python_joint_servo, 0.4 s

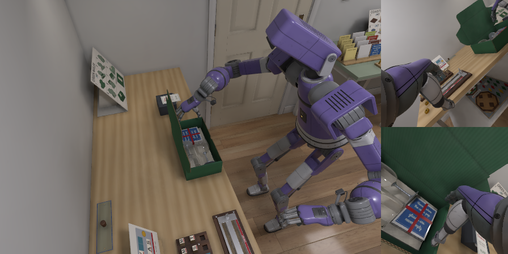R joints 70 50 -47 109 35 -80 42, 551 -235 937, 1 -11 -99, 100 1 1, 96, tips 15 -12 123, 21 106 124, 4 106 125, -12 107 121. L joints -14 31 53 123 88 -59 -40, 336 412 943, 40 -13 -91, -86 28 -42, 65, tips 15 -7 124, 21 -87 125, 4 -87 126, -13 -88 122. Torso joints 447. Base. Camera 771 677 1820, -17 -68 -71, -96 27 -2
right.servo_j([1.219, 0.864, -0.826, 1.907, 0.619, -1.404, 0.736])
right.gripper.move(0.096)
right.move_thumb(0.015, -0.012, 0.123)
right.move_index(0.021, 0.106, 0.124)
right.move_middle(0.004, 0.106, 0.125)
right.move_ring(-0.012, 0.107, 0.121)
left.servo_j([-0.243, 0.541, 0.923, 2.149, 1.544, -1.030, -0.706])
left.gripper.move(0.065)
left.move_thumb(0.015, -0.007, 0.124)
left.move_index(0.021, -0.087, 0.125)
left.move_middle(0.004, -0.087, 0.126)
left.move_ring(-0.013, -0.088, 0.122)
torso.move(0.447)
base.move(0.000, 0.000, 0.000)

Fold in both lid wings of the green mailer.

right.servo_j([1.218, 0.865, -0.825, 1.909, 0.620, -1.404, 0.737])
right.move_thumb(0.015, -0.013, 0.123)
right.move_middle(0.004, 0.107, 0.125)
left.servo_j([-0.244, 0.540, 0.924, 2.150, 1.544, -1.030, -0.706])
left.move_thumb(0.015, -0.007, 0.125)
left.move_ring(-0.012, -0.088, 0.122)
base.move(0.006, -0.060, 0.002)
